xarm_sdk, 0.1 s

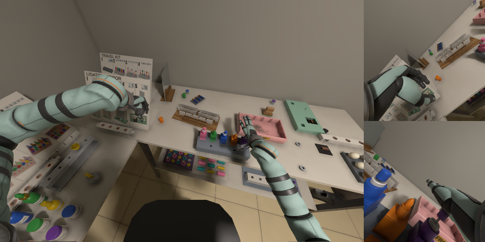R 492 -322 79, 49 1 -87, 85 -25 47, 25, tips 47 87 63, 23 121 81, 4 129 86. L 459 161 252, 0 0 -100, -98 17 -1, 25, tips 13 -21 105, 20 -58 105, 5 -58 105. Base. Head 0 45. Camera 113 0 616, 65 0 -76, 0 -100 0
right.set_servo_cartesian([491.6, -322.4, 78.8, 151.6, -7.7, 77.7])
right.set_gripper_position(263)
right.move_thumb(46.9, 87.2, 62.5)
right.move_index(22.5, 120.7, 81.1)
right.move_middle(3.8, 128.8, 85.5)
left.set_servo_cartesian([458.6, 160.6, 252.1, -179.7, -0.2, -100.1])
left.set_gripper_position(258)
left.move_thumb(12.6, -21.0, 104.8)
left.move_index(20.3, -57.9, 105.2)
left.move_middle(5.1, -58.3, 105.4)
base.move(0.0, 0.0, 0.0)
head.move(0.1, 45.0)

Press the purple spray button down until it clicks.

right.set_servo_cartesian([491.9, -321.4, 65.9, 151.6, -7.7, 77.6])
right.set_gripper_position(268)
right.move_thumb(48.1, 87.0, 62.8)
right.move_index(22.4, 120.1, 80.8)
right.move_middle(3.8, 128.7, 85.6)
left.set_servo_cartesian([458.6, 160.6, 252.0, -179.7, -0.3, -100.1])
left.move_thumb(12.7, -20.9, 104.9)
left.move_index(20.3, -58.0, 105.2)
left.move_middle(5.9, -58.0, 105.4)
